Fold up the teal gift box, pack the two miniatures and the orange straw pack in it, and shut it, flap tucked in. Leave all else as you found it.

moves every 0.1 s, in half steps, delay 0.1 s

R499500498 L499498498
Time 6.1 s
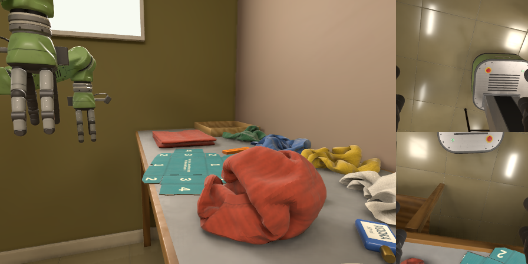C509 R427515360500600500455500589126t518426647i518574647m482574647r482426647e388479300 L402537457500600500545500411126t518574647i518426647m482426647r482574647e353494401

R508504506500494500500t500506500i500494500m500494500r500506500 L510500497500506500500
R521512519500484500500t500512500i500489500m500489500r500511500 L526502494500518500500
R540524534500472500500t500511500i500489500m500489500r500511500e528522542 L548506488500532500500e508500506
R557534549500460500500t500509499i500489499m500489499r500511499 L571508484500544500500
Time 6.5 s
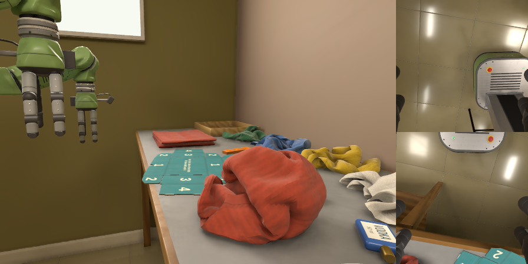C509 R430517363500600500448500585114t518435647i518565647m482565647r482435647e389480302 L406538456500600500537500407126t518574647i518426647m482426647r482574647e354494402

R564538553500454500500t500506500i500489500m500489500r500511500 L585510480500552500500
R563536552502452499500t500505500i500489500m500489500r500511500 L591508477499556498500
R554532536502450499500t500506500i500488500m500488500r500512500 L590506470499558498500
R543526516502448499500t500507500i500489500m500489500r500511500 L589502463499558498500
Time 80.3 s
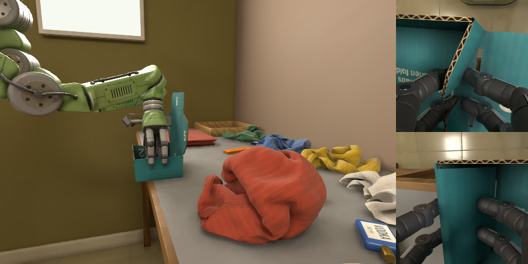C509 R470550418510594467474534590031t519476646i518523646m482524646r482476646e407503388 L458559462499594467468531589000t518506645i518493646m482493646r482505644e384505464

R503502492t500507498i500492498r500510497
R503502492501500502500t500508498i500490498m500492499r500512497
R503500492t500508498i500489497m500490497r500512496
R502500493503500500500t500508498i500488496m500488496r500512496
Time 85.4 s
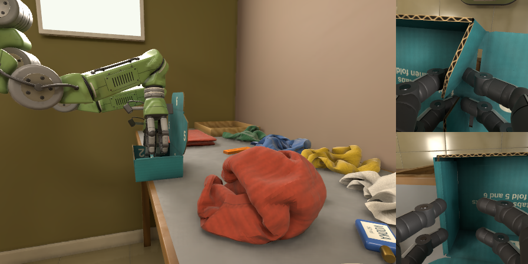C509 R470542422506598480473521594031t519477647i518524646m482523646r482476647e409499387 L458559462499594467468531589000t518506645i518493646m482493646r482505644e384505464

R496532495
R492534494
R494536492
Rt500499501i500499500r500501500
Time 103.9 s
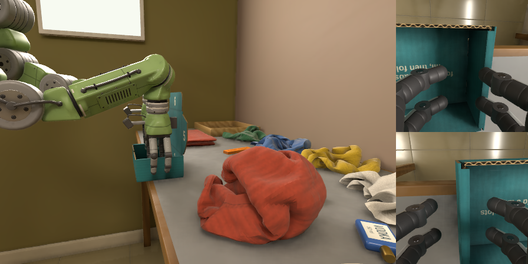C509 R472551415498600509471491595050t519468647i518534647m482534647r482468647e407508376 L459545458493597522471477593032t518525646i518476647m482476646r482524646e388498451

Rt500506500i500495500m500495500r500505500
R498500504t500506500i500495500m500495500r500505500 Lt501500503
Rt500506500i500495500m500495500r500505500
Rt500506500i500495500m500495500r500505500 L488532502
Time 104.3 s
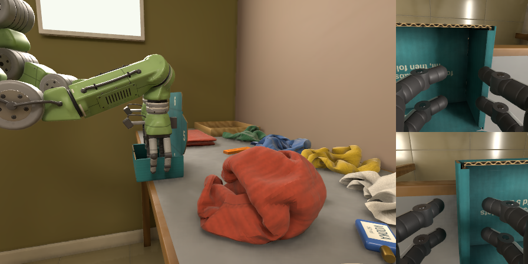C509 R471551415498600509471491595037t519475647i518528647m482528647r482474647e407508376 L459545458493597522471477593032t519524647i518476647m482476646r482524646e388498451

Rt500506500i500495500m500495500r500505500
Rt500506500i500495500m500495500r500505500 Lt500499501
Rt500506500i500495500m500495500r500505500
Rt500506500i500495500m500495500r500505500
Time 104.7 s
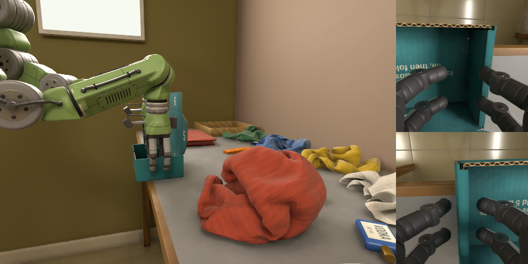C509 R471551415498600509471491595024t519482647i518523647m482523647r482480647e406508376 L459545458493597522471477593032t519524647i518476647m482476646r482524646e388498451

Rt500506500i500495500m500495500r500505500
Rt500506500i500495500m500495500r500505500
Rt500501500i500495500m500495500r500505500
Rt500500499i500495500m500495500r500506500
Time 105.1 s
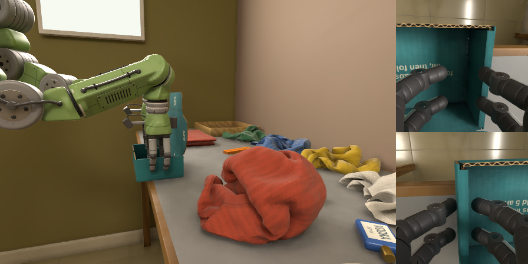C509 R471551415498600509471491595012t519489647i518517647m482517647r482485647e406508376 L459545458493597522471477593032t518524647i518476647m482476646r482524646e388498451

Ri500495500m500495500r500506500
Ri500495500m500495500r500506500 Lt500499501
Ri500495500m500494500r500500499 L490522503
Rt500509496i500488494m500488494r500514493 L493500504
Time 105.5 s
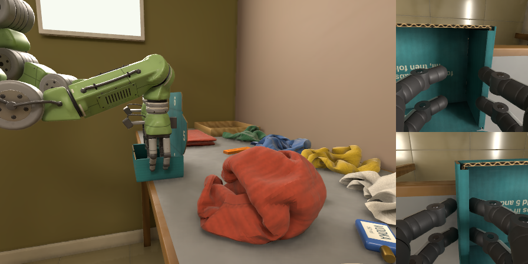C509 R471551415498600509471491595008t519488647i518513647m482513647r482489648e407508376 L459545458493597522471476593032t518524647i518476647m482476646r482524646e388498451

R507502502t500519491i500475486m500475486r500528484 L497474505i500499500
R524500503t500527485i500465477m500465476r500539474 L501442510
R539498503i500466478r500537476e518494506 L498432520495500497500t500503499i500497500m500497500r500503500e499458511
R549498503t500524486m500465477e522496507 L488448542492500497500t500504499i500497500e490460522
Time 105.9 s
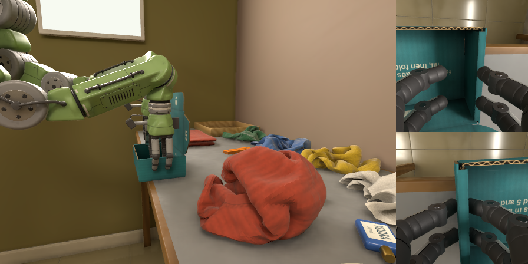C509 R474552416497600508470491595003t519490646i518510646m482510646r482491646e408507376 L459539459493598520471479593031t518523648i518476647m482476646r482524646e388495452

R552498503500502500500 L479466568489500496500t500503499e479468531
R551496504e529482509 L474474590486500496500t500506499i500494500m500494500r500506500e476478539
R538498504e521492506 L470476604483502496500t500504500i500496500m500496500r500504500e478480545
R517500501 L467478607483502496500t500508500i500492500m500492500r500509500e481482545
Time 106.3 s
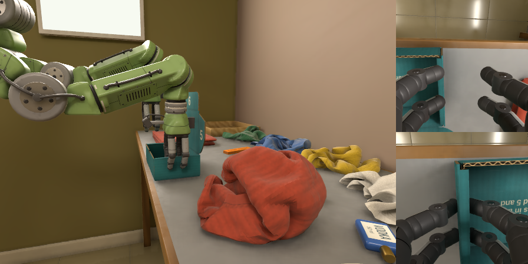C509 R485551416498600508471491595003t519491646i518510646m482510646r482491646e417503379 L456530472496599512471487595039t518528647i518472647m482473646r482527646e384488458

L470476594486500496500t500503500i500497500m500497500r500504500
L477482572489500496500t500507500i500493500m500493500r500507500
L484490546493500498500
L491494521
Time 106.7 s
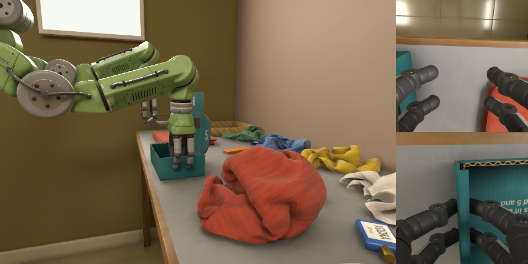C509 R487551417498600508471492595003t519491646i518510646m482510646r482491646e419502380 L450526492500600501471499596052t518534647i518466647m482467646r482534646e380484466

hold
hold
hold
hold
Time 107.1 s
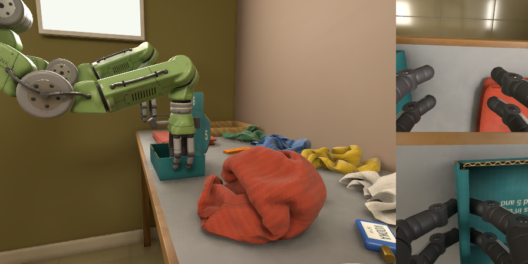C509 R487551416498600508471492595003t519491646i518510646m482510646r482491646e419502380 L449525495500600500471500596059t518538647i518462647m482463646r482537646e380484467

hold
R496496495 L497500497
hold
R497498497i500466477r500535477 L497498497
hold
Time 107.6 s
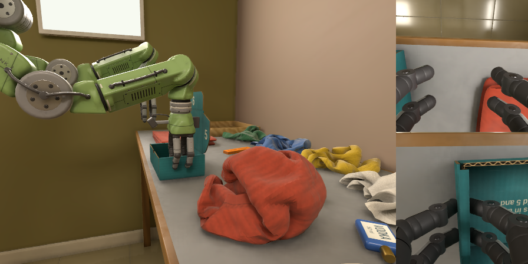C509 R487551416498600508471491595003t519491646i518510646m482510646r482491646e419503380 L449526494500600500471500596060t518538647i518462647m482463646r482537646e380484467

hold
hold
B502499500
B509497500
B517495500
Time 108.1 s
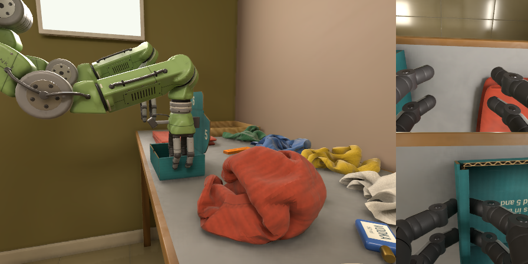C509 R487551416498600508471492595003t519491646i518510646m482510646r482491646e419503379 L450525494500600500471500596060t518538647i518462647m482463646r482537646e380484467

B526493500
B533491500
B540489500
B545487500
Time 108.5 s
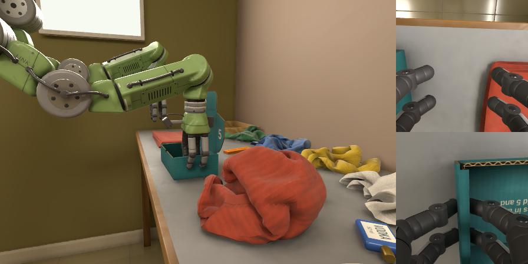C509 R500551416498600508471492595003t519491646i518510646m482510646r482491646e430502380 L462525495500600500471500596060t518538647i518462647m482463646r482537646e391484467

B548486500
B551485500
B552485500
Rm500464476r500535478 B552485500
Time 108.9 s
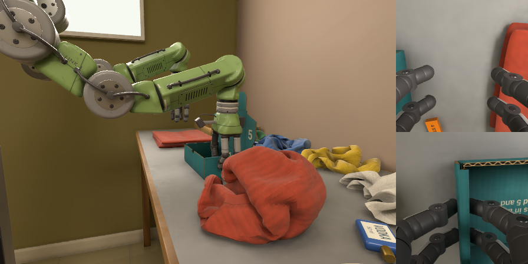C509 R522551416498600508471492595003t519491646i518510646m482510646r482491646e451503380 L484525495500600500471500596060t518538647i518462647m482463646r482537646e412484468

B551485500
B549486500
B545487500
B540489500
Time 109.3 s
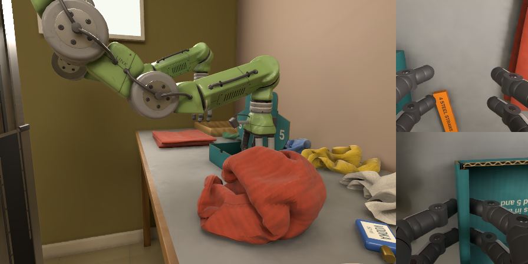C509 R545551417498600508471491595003t519491646i518510646m482510646r482491646e474503380 L507526495500600500471500596060t518538647i518462647m482463646r482537646e435484468

B534490500
B526493500
B518495500
B510497500
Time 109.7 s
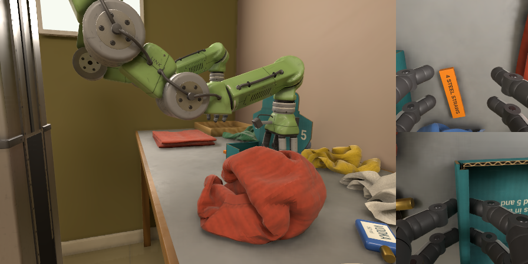C509 R559552417498600508471491595003t519491646i518510646m482510646r482491646e489503380 L521526495499600500471500596060t518538647i518462647m482463646r482537646e450484468

hold
hold
hold
hold
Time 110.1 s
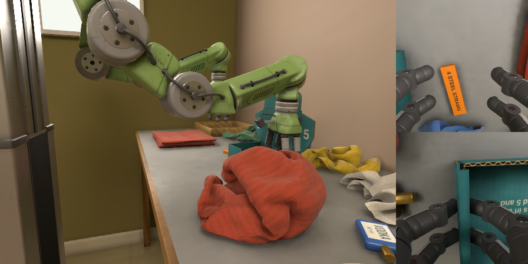C509 R559551417498600508471492595003t519491646i518510646m482510646r482491646e491503380 L522525495500600500471500596060t518538647i518462647m482463646r482537646e452484468

hold
Rt500520489i500471483m500470482r500528484 L515514505500494500500t500498500i500502500m500502500r500498500
Rt500508497i500488495m500488495r500512495 L530530511500488500500t500495499i500507499m500506499r500494499
Rt500499500i500501500m500501500r500500501 L548542517500480500500t500498500i500502500m500502500r500498500
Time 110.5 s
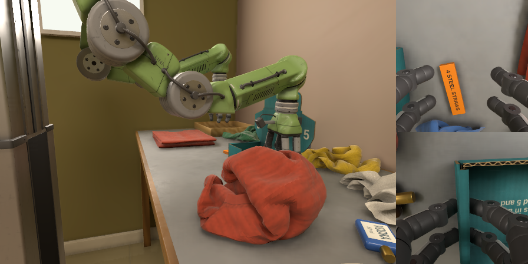C509 R560551417498600508471492595003t519491646i518510646m482510646r482491646e492503380 L524527496500600500468500595058t518537647i518463647m482463646r482537646e454484468

R497494500t500499500r500499500 L563544515502476499500t500497500i500504500m500504500r500496500
R497478500t500498500i500501500m500501500r500499500 L573532506502478499500t500491499i500512498m500512499r500488499
R499458498500498500500t500501499i500498499m500498499r500501499 L576522496502482499500t500498500i500502500m500502500r500498500
R499446493501496502500t500499499i500501499m500501499r500499499 L557526493500486497500t500496499i500506499m500506499r500494499
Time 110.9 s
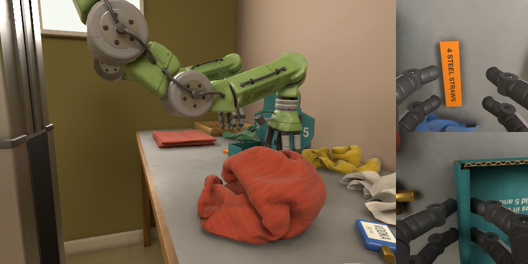C509 R560548417498600508471492595008t519488646i518513647m482513647r482489647e492502380 L538536498499600500454500589043t518530646i518472646m482471646r482529646e465485472

R501448483501494502500t500498499r500497499 L533538493500492497500t500503501i500495501m500496501r500505501
R506460461500488500500t500490500i500508499m500508499r500489499 L513548494
R509476437497480500500t500495501i500504500m500504500r500493500 L502546496m500496501r500504501
R514486412496472498500t500492501i500508500m500508500r500491500 L497528497
